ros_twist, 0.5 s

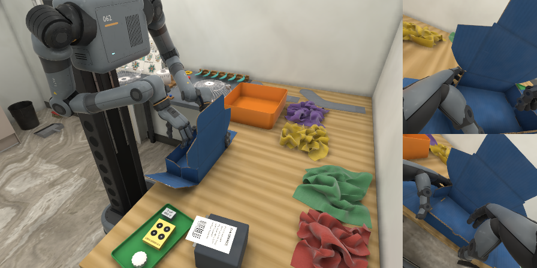R 359 -62 105, -12 -3 -99, 99 1 -12, 57, tips 17 10 124, 27 84 125, 6 84 124, -16 83 121. L 421 51 52, -2 -85 -53, -97 -11 22, 96, tips 17 37 106, 32 -130 106, 6 -131 108, -20 -131 104. Base. Camera 828 -689 639, -42 72 -55, 88 48 -4

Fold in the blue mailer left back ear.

right_twist: {linear: {x: 0.008, y: -0.079, z: 0.041}, angular: {x: -0.19, y: -0.64, z: 0.10}}
right_gripper: {position: 0.060}
right_thumb: {thumb_x: 0.000, thumb_y: 0.000, thumb_z: 0.000}
right_index: {index_x: 0.000, index_y: 0.000, index_z: 0.000}
right_middle: {middle_x: 0.000, middle_y: 0.000, middle_z: 0.000}
right_ring: {ring_x: 0.000, ring_y: 0.000, ring_z: 0.000}
left_twist: {linear: {x: 0.000, y: 0.000, z: 0.000}, angular: {x: 0.00, y: 0.00, z: 0.00}}
left_gripper: {position: 0.096}
left_thumb: {thumb_x: 0.000, thumb_y: 0.000, thumb_z: 0.000}
left_index: {index_x: 0.000, index_y: 0.000, index_z: 0.000}
left_middle: {middle_x: 0.000, middle_y: 0.000, middle_z: 0.000}
left_ring: {ring_x: 0.000, ring_y: 0.000, ring_z: 0.000}
cmd_vel: {linear: {x: 0.000, y: 0.000}, angular: {z: 0.000}}
